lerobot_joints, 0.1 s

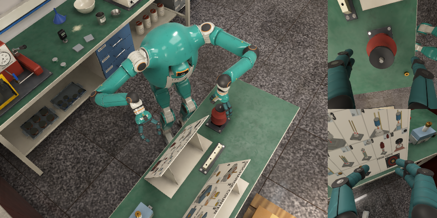R joints 20 71 21 133 -122 77 -56, 494 -366 195, 76 7 -65, 10 -100 1, 59, tips 0 -39 145, 12 38 147, -12 37 146. L joints 107 46 -65 93 95 -99 82, 499 63 172, -1 0 -100, -98 -19 1, 126, tips 0 76 145, 12 -73 146, -12 -73 147. Torso joints 425. Base. Camera 1240 -557 1531, -54 20 -82, 45 89 -8
{"right_j1.pos": 19.5, "right_j2.pos": 71.1, "right_j3.pos": 21.2, "right_j4.pos": 133.0, "right_j5.pos": -121.9, "right_j6.pos": 76.6, "right_j7.pos": -55.8, "right_grip.pos": 47, "right_thumb_x.pos": 0.0, "right_thumb_y.pos": -38.8, "right_thumb_z.pos": 145.4, "right_index_x.pos": 11.5, "right_index_y.pos": 37.8, "right_index_z.pos": 146.6, "right_middle_x.pos": -11.5, "right_middle_y.pos": 37.5, "right_middle_z.pos": 146.2, "left_j1.pos": 107.4, "left_j2.pos": 45.9, "left_j3.pos": -64.9, "left_j4.pos": 93.2, "left_j5.pos": 94.9, "left_j6.pos": -99.1, "left_j7.pos": 82.2, "left_grip.pos": 100, "left_thumb_x.pos": 0.0, "left_thumb_y.pos": 75.7, "left_thumb_z.pos": 145.4, "left_index_x.pos": 11.5, "left_index_y.pos": -73.1, "left_index_z.pos": 146.5, "left_middle_x.pos": -11.5, "left_middle_y.pos": -73.3, "left_middle_z.pos": 146.6, "t1.pos": 425.2, "forward.pos": 0.0, "left.pos": 0.0, "turn_left.pos": 0.0}

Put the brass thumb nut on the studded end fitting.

{"right_j1.pos": 19.5, "right_j2.pos": 71.0, "right_j3.pos": 21.2, "right_j4.pos": 133.0, "right_j5.pos": -121.9, "right_j6.pos": 76.6, "right_j7.pos": -55.8, "right_grip.pos": 47, "right_thumb_x.pos": 0.0, "right_thumb_y.pos": -39.2, "right_thumb_z.pos": 145.3, "right_index_x.pos": 11.5, "right_index_y.pos": 38.1, "right_index_z.pos": 146.6, "right_middle_x.pos": -11.5, "right_middle_y.pos": 38.3, "right_middle_z.pos": 146.3, "left_j1.pos": 108.1, "left_j2.pos": 46.0, "left_j3.pos": -64.5, "left_j4.pos": 92.8, "left_j5.pos": 95.6, "left_j6.pos": -99.9, "left_j7.pos": 82.1, "left_grip.pos": 100, "left_thumb_x.pos": 0.0, "left_thumb_y.pos": 76.1, "left_thumb_z.pos": 145.2, "left_index_x.pos": 11.5, "left_index_y.pos": -73.5, "left_index_z.pos": 146.3, "left_middle_x.pos": -11.5, "left_middle_y.pos": -73.8, "left_middle_z.pos": 146.4, "t1.pos": 425.2, "forward.pos": 0.0, "left.pos": -0.2, "turn_left.pos": 0.0}
